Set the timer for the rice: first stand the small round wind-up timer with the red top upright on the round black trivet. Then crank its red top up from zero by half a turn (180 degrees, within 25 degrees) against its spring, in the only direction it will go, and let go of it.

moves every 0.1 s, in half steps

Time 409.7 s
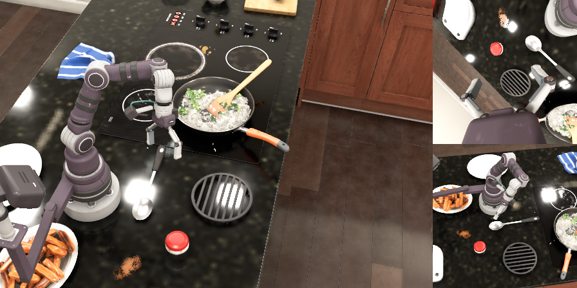C547 R476741477499593464431525568092e436703503

hold
R500516493498494503500
R503538482494486505500
R506564470492474509500
R511582464489464509500
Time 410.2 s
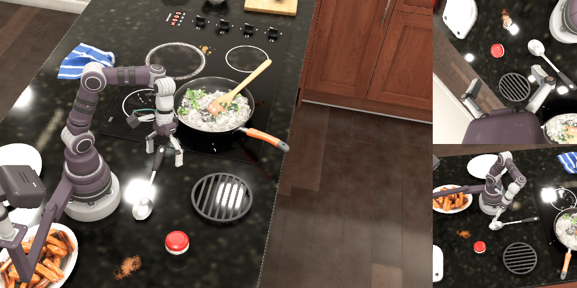C547 R476747473498592461425524561092e435701499

R512594462486458510500
R512600462486456513500
R511598464486454513500
R509594465488454514500
R508588467485454514500
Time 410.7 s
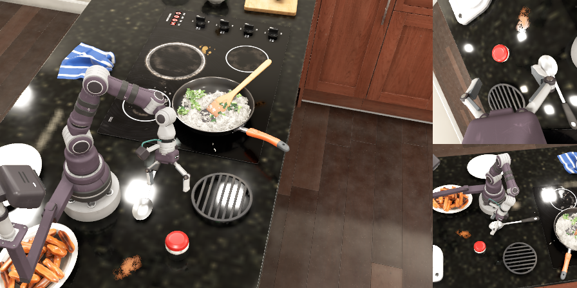C547 R478766466503588452408522533092e436702497

R507582468485454514500
R508576471485454514500
R505570475485454514500
R506564477485454514500
R505560479485454514500
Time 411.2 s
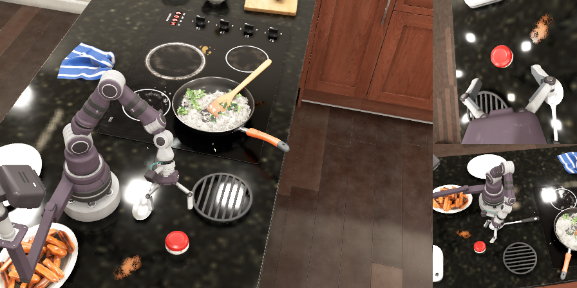C547 R480781460511583446401514501092e445706498

R505554482485454514500
R504548483485454514500
R504540488485458514500
R502532489486464513500
R502524494489472509500
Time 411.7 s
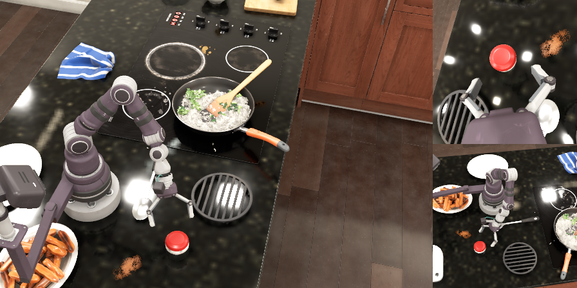C547 R481789457519579442404503472092e451711499

R502516497493478507500
hold
hold
hold
hold
R506524485
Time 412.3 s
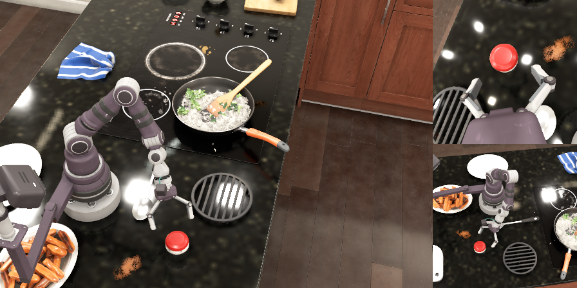C547 R481791457522578442406500465092e453713500

R513546467
R517564454
R519568452
R517560458
R514546466
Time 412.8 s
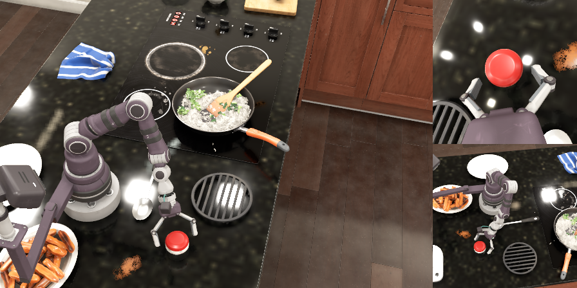C547 R484800450522578442406500465092e461723496

R508528478
hold
hold
R501502498498498499460
R500500500500498500460
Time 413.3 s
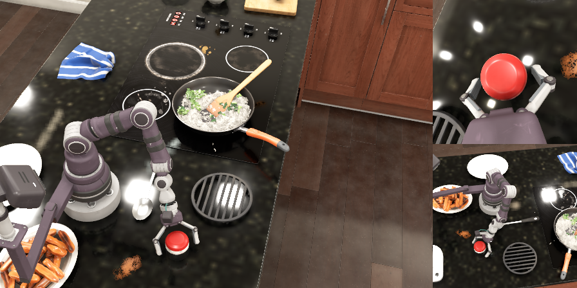C547 R485805447522578442406500465092e463726494

R500500500500500500460
R500500500500500500460
hold
hold
hold
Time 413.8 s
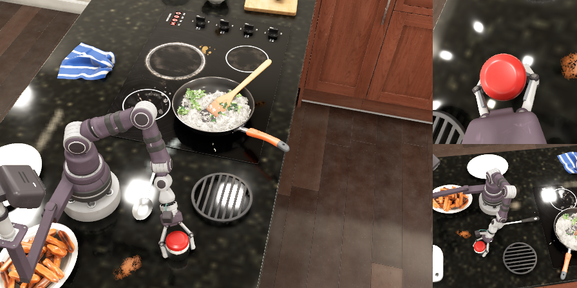C547 R485805447522578442407500465064e463726494

hold
hold
hold
R500498500
R500486500
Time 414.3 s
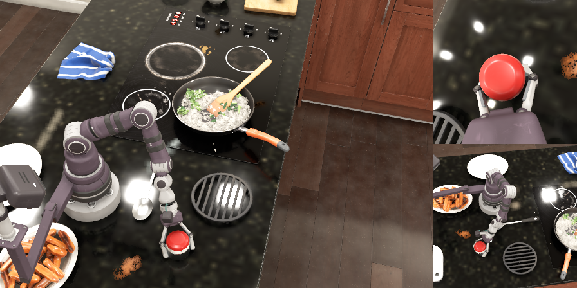C547 R485805447522578442407500464060e463726494

R502472501
R502456504
R503448509
R504450512
R505460513
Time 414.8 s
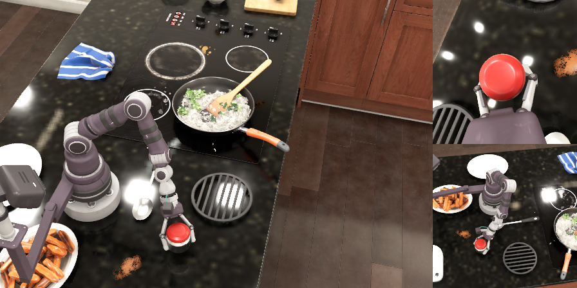C547 R485797448522578442407500464060e459720495

R505476511
hold
hold
hold
hold
R508492513500490500500
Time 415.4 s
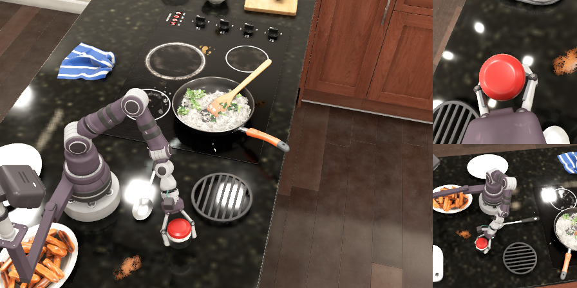C547 R486794449522578442407500464060e458718496

R515484527500480500500
R527476553500468500500
R536474571500460500500
R546476588500456500500
R551482598500452500500
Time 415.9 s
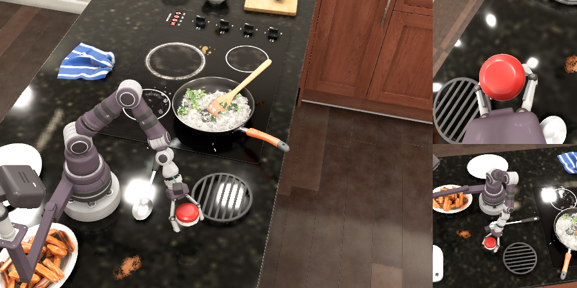C547 R492790461535578448417500444060e454714499

R553488602500452500500
R552494601501452498500
R548500596501452498500
R546506592500452500500
R541512582500452500500
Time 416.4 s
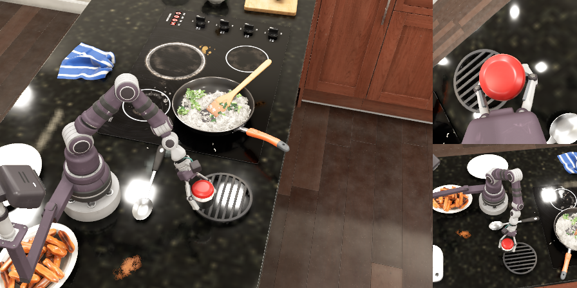C547 R502790480550578462440500420060e452714505

R536518574500454500500
R530528562502462501500
R526538554500474500500
R519546540500486500500
R512546525
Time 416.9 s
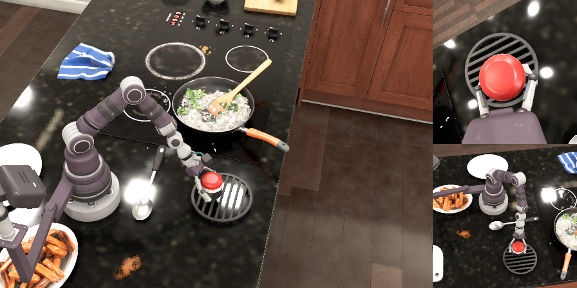C547 R507796491556578473457499410060e455719508

R505538511
R502528504
hold
R500508500
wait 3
R500506500502500501513
hold
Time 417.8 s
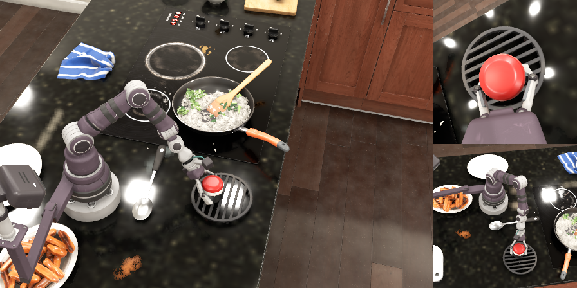C547 R508801492557578473458500409060e457723510

hold
hold
hold
hold
R498494499503500507505
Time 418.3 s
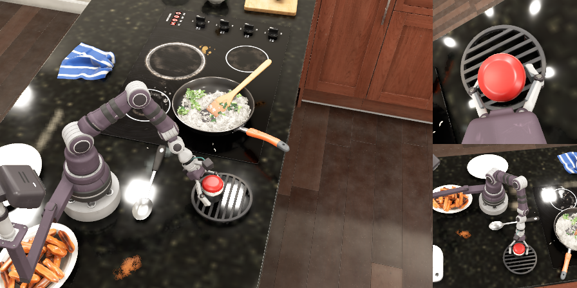C547 R508801492557578474458500409074e458723509

R498484499508500520500
R500476500514498532500
R499470502518496541500
R499470502520496545500
R499472502520494545500
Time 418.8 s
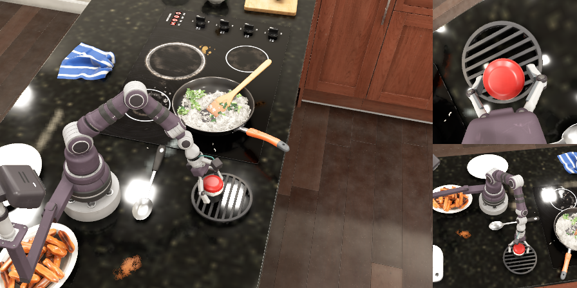C547 R508797492540590482459500409079e457719504

R499474502520494545500
R497476501520492545500
R497480501520490545500
R497484501519490547500
R496488499514490539500
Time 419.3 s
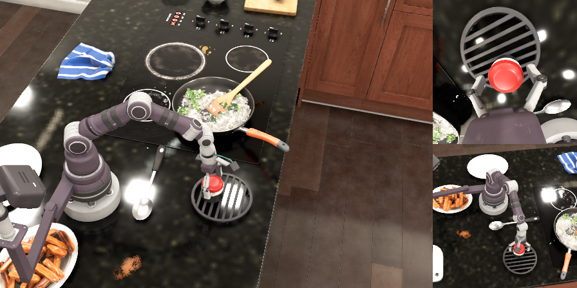C547 R508793493511599496464500407079e461723496

R497492498
hold
hold
hold
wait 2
R500500500500500500472
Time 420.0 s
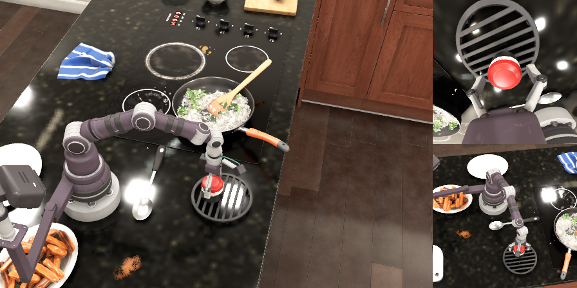C547 R507792493500600500466500406079e463727493

hold
hold
hold
hold
hold
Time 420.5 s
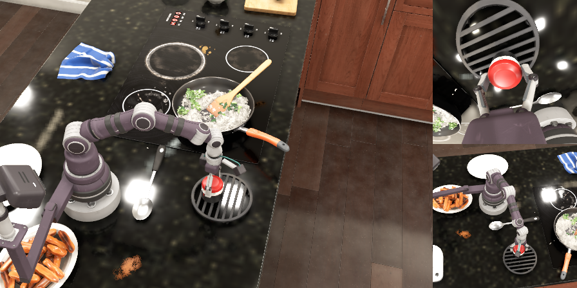C547 R507792493500600500466500406061e463727493

hold
hold
R500504500
R500512500
R500514500500514500500
R500516500500540500500
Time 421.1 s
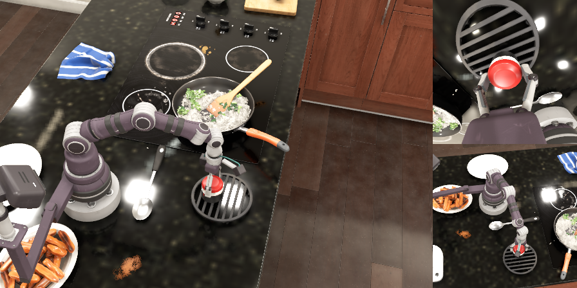C547 R507792493500600500464500407061e463727493

R500516500500572500500
R500516500500604500500
R500514500502626501500
R500512500502640501500
R499512502501644498500
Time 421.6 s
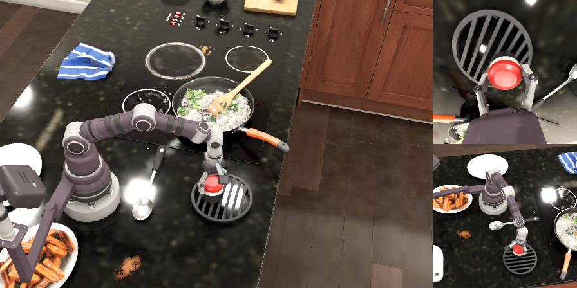C547 R507792492500600500410500455061e463727492

R501512503500646500500
R501512503500646500500
R502512501500646500500
R500512500500646500500
R500512500500648500500
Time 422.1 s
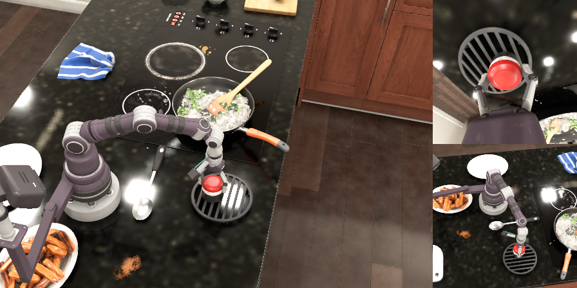C547 R507792493500600500413500549061e464728491

R500512500500648500500
R500512500500648500500
R500512500500646500500
R501512498500646500500e510528500
R501512498500636500500e509530501
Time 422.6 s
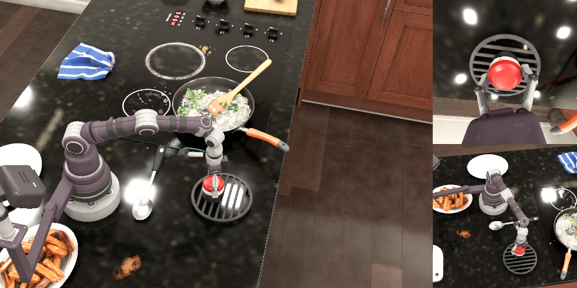C547 R508792493500600500493500600061e464730491

R499512497500620500500e509528504
R498512499500592500500
R498512499500556500500
hold
hold
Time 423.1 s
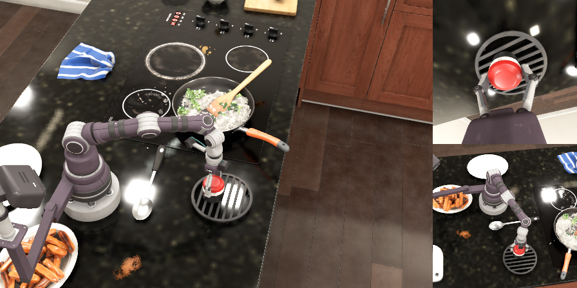C547 R508792493501600500541500591061e465733492

hold
hold
R498512499499502502513
hold
hold
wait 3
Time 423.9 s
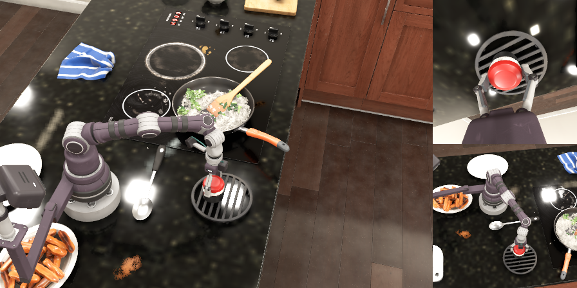C547 R508792493500600500542500591061e465733492

hold
R499502497500500500500
hold
hold
R500494500501500498518
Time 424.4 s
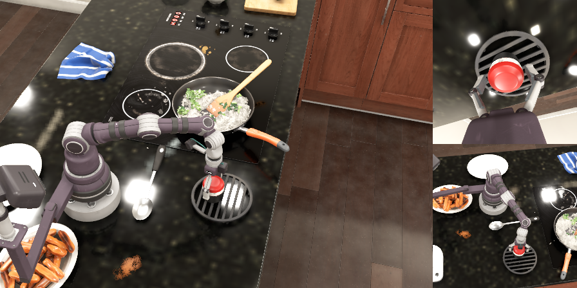C547 R507794492500600500542500591074e466734492

R500470500497500493500
R497444501495500487500
R493420500489500478500
R487412498484500470500
R479414495483500464500
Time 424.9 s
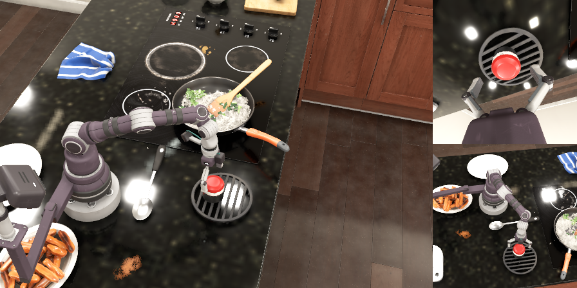C547 R507784492510599496542500591092e461724487

R470422494483500461500
R460434492481500460500
R452448491480498462500
R450466492482498466500
R451480493487498474500e444464483
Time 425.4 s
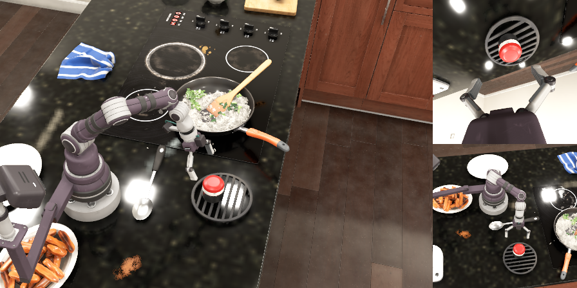C547 R499770491536592484542500591092e448709480

R459490493490500479500
R467496494493500485500
R478500497
R488500499498500496500
R496500499
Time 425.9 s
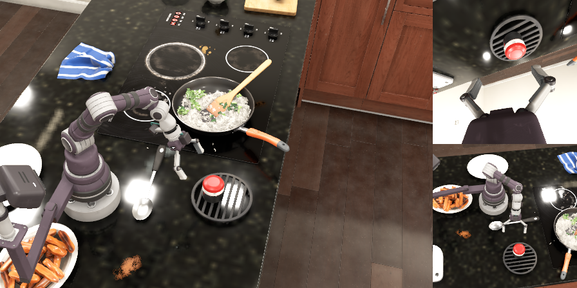C547 R493769490545587479542500591092e441706478

hold
hold
hold
hold
hold
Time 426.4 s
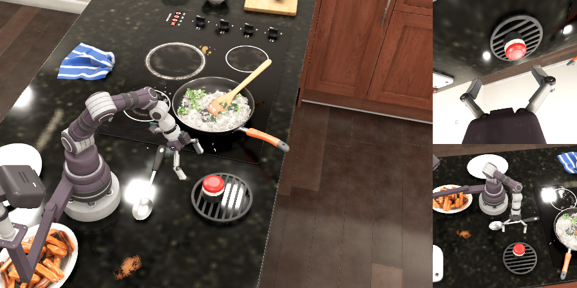C547 R493769490546587479542500591092e441706478

hold
hold
hold
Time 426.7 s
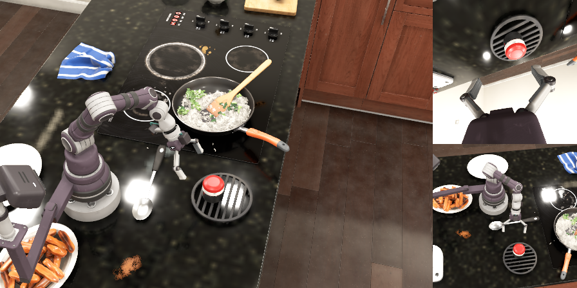C547 R493769490546587479542500591092e441706478

hold
hold
hold
hold
hold
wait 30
done
